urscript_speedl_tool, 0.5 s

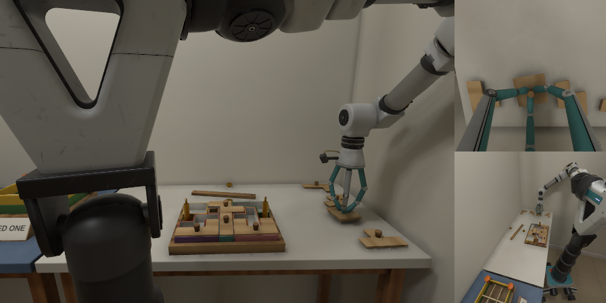R 367 351 646, 0 100 1, 49 -1 87, 9, tips 0 -9 199, 10 6 199, -9 6 199. Base. Camera 382, 0 24 97, 100 1 0

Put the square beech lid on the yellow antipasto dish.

speedl(in_tool([0.147, -0.083, -0.119, 0.01, 0.00, 0.06]), a=5)
rq_move(245)
set_thumb([0.000, 0.000, 0.000])
set_index([0.000, 0.000, 0.000])
set_middle([0.000, 0.000, 0.000])
set_base([0.000, 0.000, 0.000])
